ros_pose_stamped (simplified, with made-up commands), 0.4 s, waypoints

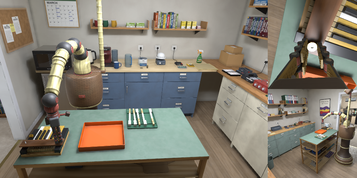R 811 -41 93, -1 0 -100, -93 -37 1, 22. Base. Camera 1715 334 853, -90 10 -42, 10 99 2
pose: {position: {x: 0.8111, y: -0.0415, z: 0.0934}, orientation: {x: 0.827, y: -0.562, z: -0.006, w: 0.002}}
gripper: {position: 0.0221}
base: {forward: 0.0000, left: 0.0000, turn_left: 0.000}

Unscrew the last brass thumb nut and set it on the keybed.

pose: {position: {x: 0.8118, y: -0.0420, z: 0.0935}, orientation: {x: 0.995, y: -0.096, z: -0.006, w: -0.003}}
gripper: {position: 0.0163}
